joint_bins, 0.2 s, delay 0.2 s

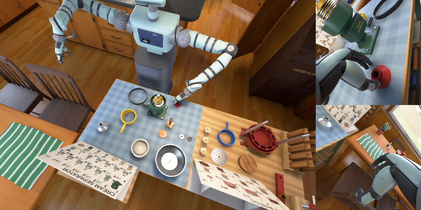R joints 103 110 -86 107 112 -66 41, 502 -442 279, 0 0 -100, 100 0 0, 38, tips 13 5 96, 12 74 97, 5 37 62. L joints 33 99 -52 123 87 -26 5, 411 330 38, -1 0 -100, -77 64 0, 39, tips 13 -13 105, 20 -65 105, 5 -65 105. Torso joints 187. Base. Camera 966 328 970, -45 -13 -88, -33 94 3

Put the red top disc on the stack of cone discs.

128 128 128 128 128 128 128 119 128 128 128 128 128 128 128 128 128 127 126 127 127 125 129 128 126 128 128 128 128 128 128 128 128 128 128 128 128 128
